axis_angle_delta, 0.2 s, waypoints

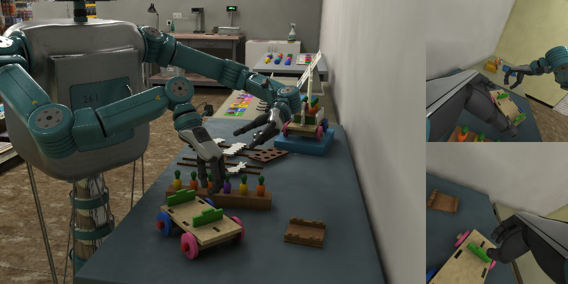R 561 -27 1001, 0 2 -100, 96 -27 0, 21, tips 15 29 124, 23 65 126, 6 65 125. L 508 174 1053, -46 -78 -42, -86 50 0, 67, tips 15 9 124, 15 -103 125, 6 -43 74. Base. Camera 1151 -682 1403, -63 71 -32, 75 66 0

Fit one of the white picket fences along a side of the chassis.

right position: 0.0 0.0 0.0; gripper: 2.1; thumb: 0.0 -0.1 0.0; index: 0.0 0.0 0.0; middle: 0.0 0.0 0.0
left position: 0.0 0.0 0.0; gripper: 6.6; thumb: 0.0 0.0 0.0; index: 0.0 0.0 0.0; middle: 0.0 0.0 0.0
base: 0.0 0.1 0.2
